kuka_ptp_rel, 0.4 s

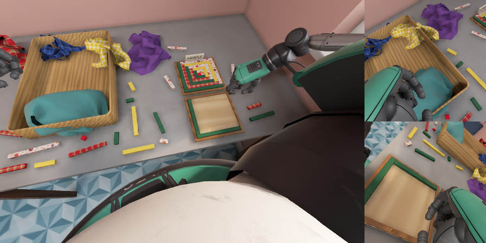R joints 66 104 -95 114 128 -46 -86, 291 -387 84, -1 0 -100, 37 93 -1, 9, tips 18 30 107, 18 65 108, 6 43 74, -10 40 66, -22 39 59. L joints 87 63 -77 102 101 -74 20, 462 198 259, -43 -18 -88, -84 43 32, 9, tips 17 -30 107, 18 -64 107, 6 -43 75, -10 -40 66, -21 -39 59. Torso joints 296. Base. Head -27 61. Camera 89 -30 549, 37 -23 -90, -46 -89 3

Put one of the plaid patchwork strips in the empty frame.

R: PTP_REL {A1 0.04, A2 0.05, A3 0.06, A4 0.01, A5 0.02, A6 -0.09, A7 0.02}
R: GRIP(9.7)
L: PTP_REL {A1 -6.86, A2 17.99, A3 -4.02, A4 -1.67, A5 13.45, A6 14.50, A7 -23.15}
L: GRIP(8.7)
